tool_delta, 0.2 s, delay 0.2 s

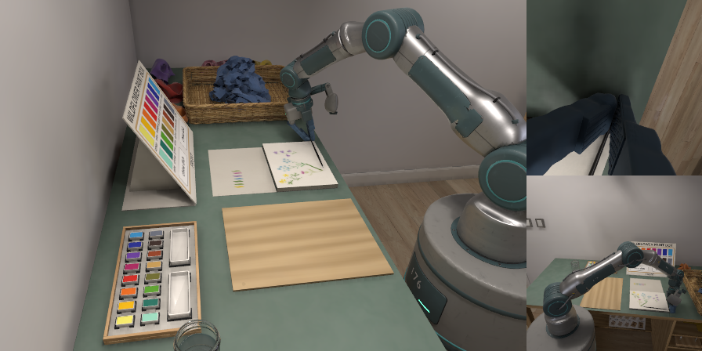R 186 657 1242, 28 95 11, 94 -30 17, 1. Base. Camera 671, 2 55 84, 100 -4 0

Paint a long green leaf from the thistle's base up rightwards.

R500501499500500500529 B500500500
